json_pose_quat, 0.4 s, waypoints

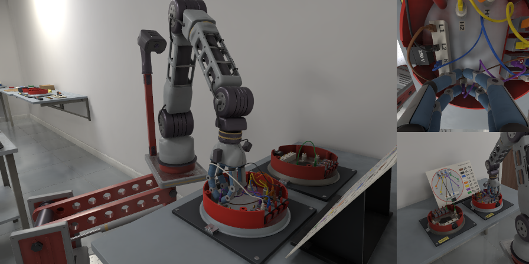R 311 -469 59, -9 0 -100, 38 -92 -3, 0, tips 18 -8 147, 18 8 146, -18 14 146, -18 -10 146. Base. Camera 22 -1037 414, 34 90 -27, 93 -36 -2
{"arm": {"position": [0.311, -0.469, 0.059], "rotation": [0.007, -0.980, -0.194, 0.042], "gripper": 0.000, "thumb": [0.018, -0.008, 0.147], "index": [0.018, 0.008, 0.146], "middle": [-0.018, 0.014, 0.146], "ring": [-0.018, -0.010, 0.146]}, "base": [0.000, 0.000, 0.000]}

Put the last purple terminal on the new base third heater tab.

{"arm": {"position": [0.303, -0.472, 0.071], "rotation": [0.001, -0.981, -0.190, 0.044], "ring": [-0.018, -0.019, 0.146]}}
